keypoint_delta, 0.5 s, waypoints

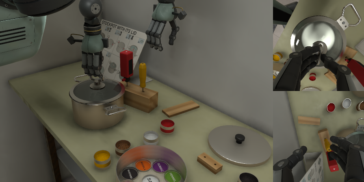R 103 300 935, 0 100 0, -77 0 -63, 58, tips 0 -39 145, 23 37 146, 0 37 146, -23 37 146. L -148 393 881, 0 100 1, 29 -1 96, 4, tips 0 13 147, 23 -6 147, 0 -8 146, -23 -11 146. Base. Camera 588, 0 47 88, 100 0 0

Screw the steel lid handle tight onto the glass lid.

R500500500t500500500i500500500m500500500r500500500 L499501501513500479488500522t500480489i500508496m500516493r500500500 B500500500
